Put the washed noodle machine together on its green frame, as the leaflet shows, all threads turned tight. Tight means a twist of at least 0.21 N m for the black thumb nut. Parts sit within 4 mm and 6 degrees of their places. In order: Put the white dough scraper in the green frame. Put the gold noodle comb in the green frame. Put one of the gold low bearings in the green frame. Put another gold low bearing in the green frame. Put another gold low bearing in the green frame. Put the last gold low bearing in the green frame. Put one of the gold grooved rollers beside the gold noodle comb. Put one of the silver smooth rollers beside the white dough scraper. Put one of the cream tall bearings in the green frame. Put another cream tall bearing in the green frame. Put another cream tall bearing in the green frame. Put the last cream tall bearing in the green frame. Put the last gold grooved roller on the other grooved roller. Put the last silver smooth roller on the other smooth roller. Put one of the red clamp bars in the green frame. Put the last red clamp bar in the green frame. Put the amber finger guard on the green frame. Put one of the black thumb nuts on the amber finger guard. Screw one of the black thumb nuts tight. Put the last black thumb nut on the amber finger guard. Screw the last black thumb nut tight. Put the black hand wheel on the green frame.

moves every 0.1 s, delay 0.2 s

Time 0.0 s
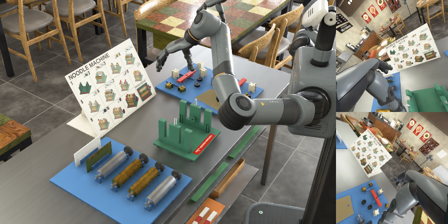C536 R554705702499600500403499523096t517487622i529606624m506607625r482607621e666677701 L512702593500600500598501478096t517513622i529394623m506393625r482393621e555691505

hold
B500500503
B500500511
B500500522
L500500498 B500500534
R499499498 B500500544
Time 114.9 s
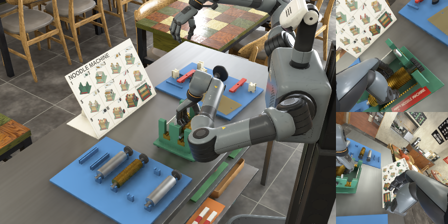C536 R521708665500600500409500459031t517523623i526571625m506571625r485571621e627685689 L529770594527593474578464449033t516477623i526428625m506427625r485427621e533720501

L501500500501500499500
L500502499503500498500
L500503499
L500504499502500499500
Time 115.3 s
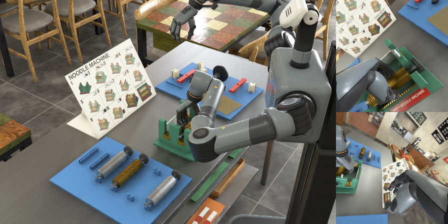C536 R521708665500600500409500459031t517523623i526571625m506571625r485571621e627685689 L530771594528593475578463449033t516477623i526428625m506427625r485427621e533721501

L500502499
hold
hold
L501500499t501485497i499509498m500505499r500503499
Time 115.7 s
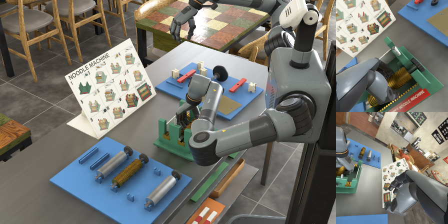C536 R521708665500600500409500459031t517523623i526571625m506571625r485571621e627685689 L529773594529593478577463448033t516477623i526428625m506427625r485427621e534722499

Lt500501500i500501500m500501500r500501500
Li500499500m500499500r500499500
Lt500502500i500498500m500498500r500498500
Lt500502500i500498500m500498500r500498500
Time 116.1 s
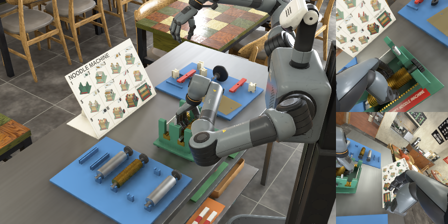C536 R521708665500600500409500459031t517523623i526571625m506571625r485571621e627685689 L529773594529593478577463448034t516478623i526427625m506427625r485427621e534722499

Lt500503500
Lr500499500
Lt500504500
L500498500t500507500i500498500m500498500r500498500
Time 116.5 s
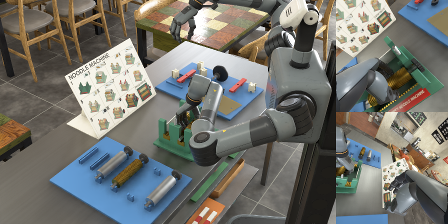C536 R521708665500600500409500459031t517523623i526571625m506571625r485571621e627685689 L529773594529593478577463448036t517477623i526425625m506424625r485424621e534722499

L499494500t500508500r500499500
L498488502t499509501i500499500m500499500
L496483503i500501500m500501500
L495475503t500504500r500501500
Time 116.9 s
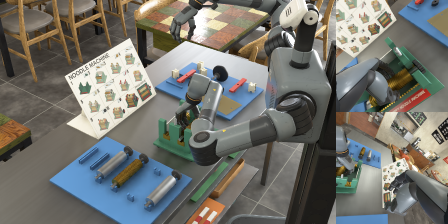C536 R521708665500600500409500459031t517523623i526571625m506571625r485571621e627685689 L529772594529593478577464448041t517481623i526423625m506423625r485423621e533722499

L495464503t500499500e495481504
L497456502t501497500e494476504
L499450500t501496500
L500448499
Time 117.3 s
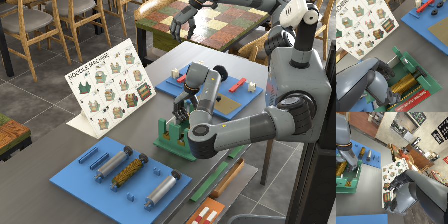C536 R521708665500600500409500459031t517523623i526571625m506571625r485571621e627684689 L527759595529593478577464448045t516486623i526424625m506424625r485424621e532717501

L499447499
L489457494501500501500t500499500
L474474485502500502500
L463491476503500503500t500504500i500496500m500496500r500496500
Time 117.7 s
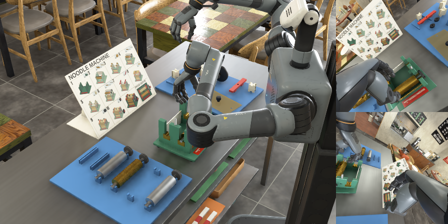C536 R522708665500600500409500459031t517523623i526571625m506571625r485571621e627685689 L526736595529593478577464448042t517482623i526424625m506424625r485424621e530706503

L458504472504500505500
L457510472504500505500
L457512473503500505500
L457512473503500505500
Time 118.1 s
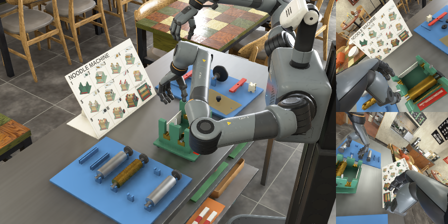C536 R521708665500600500409500459031t517523623i526571625m506571625r485571621e627685689 L510733585523596483579471446048t517485623i526421625m506421625r485421621e531705494

L457512473504501506500
L457512472504500506500
L457512472504500505500e508504484
L457512472504500505500e508502485
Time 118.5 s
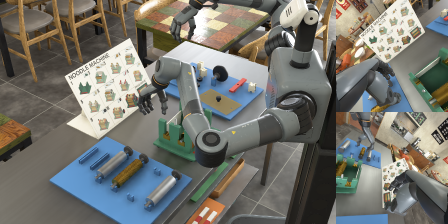C536 R522708665500600500409500459031t517523623i526571625m506571625r485571621e627685689 L490739573516598488581480444049t517486623i526421625m506420625r484420621e535709484

L458512473504500505500
L458512473504500506500
L458512473504500506500
L459517474504500505500
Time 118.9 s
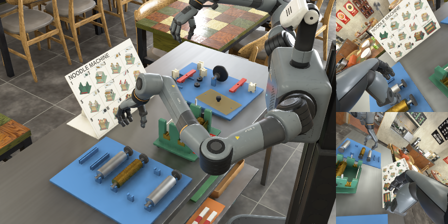C536 R522708665500600500409500459031t517523623i526571625m506571625r485571621e627684689 L471744561509599494582489443049t517486623i526421625m506420625r484420621e538711478

L463525476503500505500
L472533483502500504500
L485538491
L494536497501500501500
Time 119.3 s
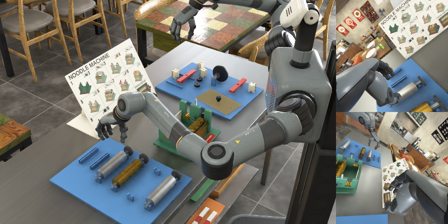C536 R521708665500600500409500459031t517523623i526571625m506571625r485571621e627684689 L454753550502600499582498443049t517486623i527421625m506420625r484420621e540715477

L499530500
L501519500
hold
hold
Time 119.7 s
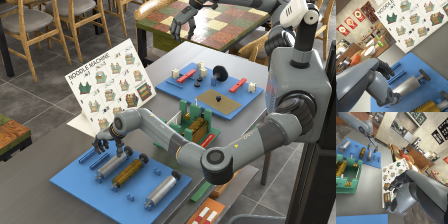C536 R521708665500600500409500459031t517523623i526571625m506571625r485571621e627684689 L451768549501600500582499443049t517486623i527421625m506420625r484420621e541721478

hold
L500500500
R500500500 L500507501
L501517503500500501500
L501525503
